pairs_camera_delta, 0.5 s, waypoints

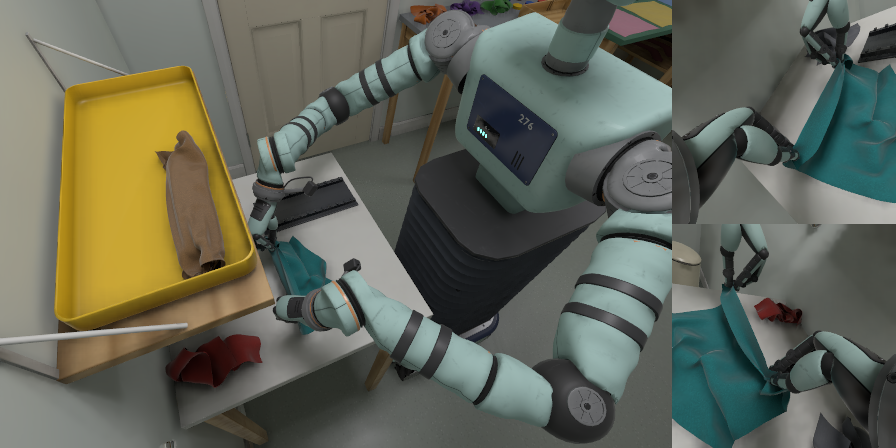R -146 48 738, 10 65 75, -59 65 -49, 0, tips 13 33 105, 21 41 105, 3 42 105. L -75 175 645, 0 48 88, 99 10 -5, 0, tips 14 -33 106, 14 -45 106, 4 -41 104. Base. Camera 709, 3 -59 -80

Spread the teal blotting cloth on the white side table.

R: position x=-28 y=+30 z=+22 rotation rx=-0.1 ry=-0.3 rz=+0.4 thumb thumb_x=+2 thumb_y=+18 thumb_z=-7 index index_x=-5 index_y=-11 index_z=-4 middle middle_x=+1 middle_y=-5 middle_z=-3 | L: position x=-27 y=+33 z=+21 rotation rx=-0.1 ry=-0.5 rz=+0.2 thumb thumb_x=+0 thumb_y=-20 thumb_z=-8 index index_x=+2 index_y=+14 index_z=-5 middle middle_x=+0 middle_y=+4 middle_z=-2
